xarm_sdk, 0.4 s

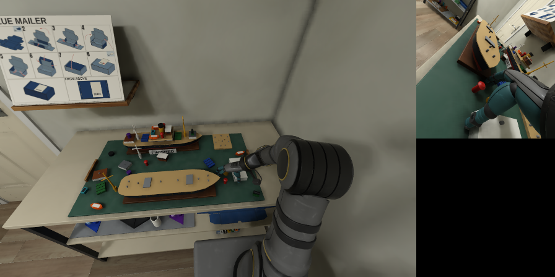R 405 29 27, 2 7 -100, 36 93 7, 81, tips 13 -9 103, 18 88 104, 3 89 105. Base. Head -5 44. Camera 22 152 645, 72 -6 -69, -8 -100 0
arm.set_servo_cartesian([405.4, 29.0, 26.6, 175.8, -0.3, 159.0])
arm.set_gripper_position(850)
arm.move_thumb(12.7, -9.3, 103.3)
arm.move_index(17.8, 87.9, 104.3)
arm.move_middle(3.4, 88.8, 105.3)
base.move(0.0, 0.0, 0.0)
head.move(-4.7, 43.5)

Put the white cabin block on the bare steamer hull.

arm.set_servo_cartesian([413.4, 29.6, 23.8, 175.8, -0.2, 159.0])
arm.move_thumb(12.6, -9.3, 103.3)
arm.move_index(17.8, 88.0, 104.3)
arm.move_middle(3.4, 88.6, 105.3)
base.move(-0.1, 0.0, 0.0)
